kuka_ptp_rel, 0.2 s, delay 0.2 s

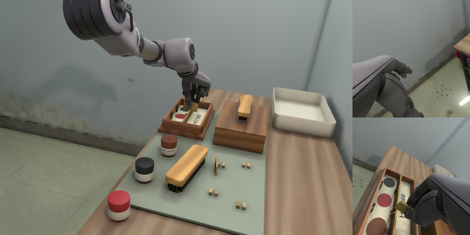R joints -16 15 86 1 -31 24, 373 -393 104, 5 1 -100, 97 -25 5, 0, tips 14 40 124, 21 54 125, 5 54 125, -12 42 56, -28 40 51. L joints 29 -17 56 158 50 -168, 623 -12 218, 0 0 -100, -100 0 0, 96, tips 15 12 123, 26 -105 124, 5 -106 125, -16 -106 122, -40 -102 103. Torso joints 739. Base. Camera -520 -649 479, 86 29 -42, 35 -93 7

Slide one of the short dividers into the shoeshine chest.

R: PTP_REL {A1 4.62, A2 -0.62, A3 -3.50, A4 7.90, A5 -1.32, A6 -12.10}
R: GRIP(0.2)
